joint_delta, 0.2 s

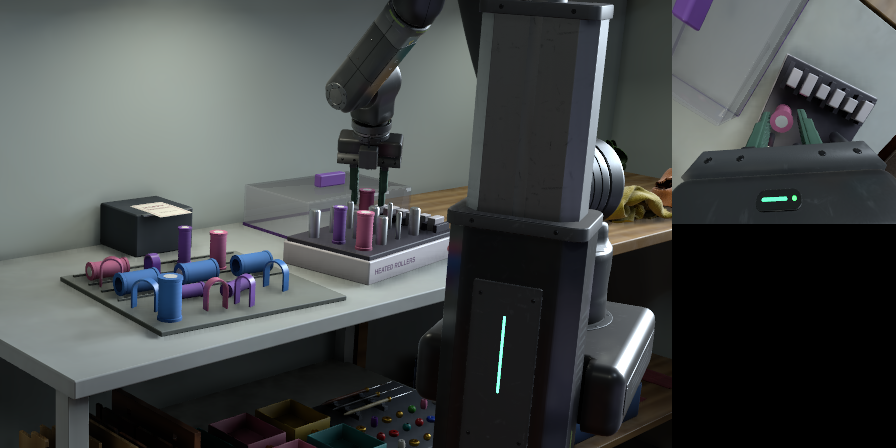R joints -60 43 91 -18 36 57, 422 415 97, 25 8 -96, 28 -96 0, 37. Torso joints 417. Base. Camera -1404 -274 514, 90 37 -23, 39 -92 6

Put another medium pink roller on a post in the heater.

R496480490507534509500 B500500500
